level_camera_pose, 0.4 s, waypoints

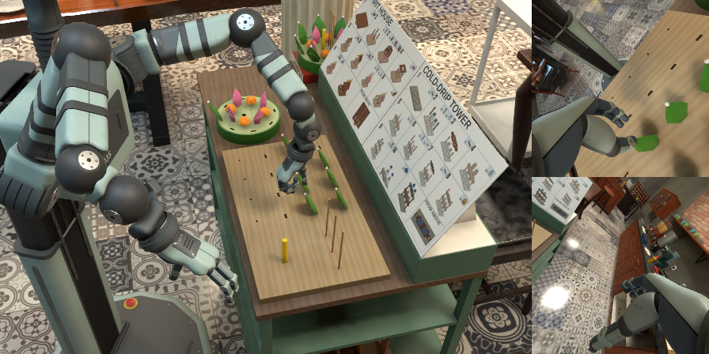R -115 777 588, 0 100 0, 97 0 -24, 81, tips 13 -10 103, 18 89 104, 3 90 105, -11 90 102. L 63 1095 1138, 40 91 9, 89 -41 20, 24, tips 12 -21 105, 20 -58 105, 6 -58 105, -8 -34 55. Base. Camera 1214, -1 68 73, 100 2 0
R471694397500600500597500476081t500500500i500500500m500500500r500500500 L516774534540591509589459520024t500500500i500500500m500500500r500500500 B500500500

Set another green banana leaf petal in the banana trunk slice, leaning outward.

L518775531540591509589459520024t500501500i500501500
